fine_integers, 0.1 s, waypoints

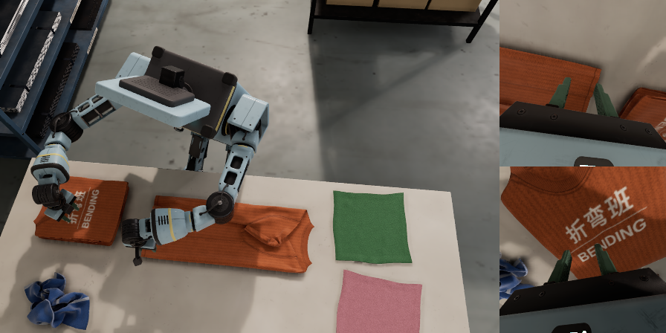R 617 -271 939, -1 0 -100, -100 0 1, 44. L 601 78 929, 0 -1 -100, 33 -94 1, 44. Base. Camera 780 651 2418, -40 -22 -89, -44 90 -3
61722,-27095,93892,22170,-22155,-38,4413,60090,7781,92928,30908,5280,33,4440,0,0,0

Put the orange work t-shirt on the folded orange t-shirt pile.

59042,-25303,93855,23774,-20435,-13,4413,60095,7671,92927,30798,5361,-94,4440,-17,1,2
